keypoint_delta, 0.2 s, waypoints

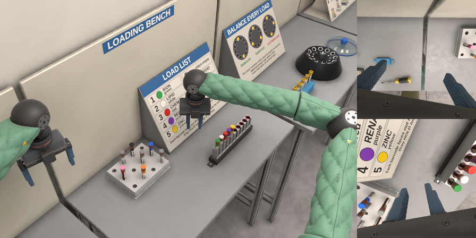R 62 977 969, 0 100 0, 100 0 1, 33. L -355 814 626, 0 100 0, 80 0 60, 110. Camera 1142, 0 70 72, 100 0 0

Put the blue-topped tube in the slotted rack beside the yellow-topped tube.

R438500485501499482495500516 L500500499501499501501500501
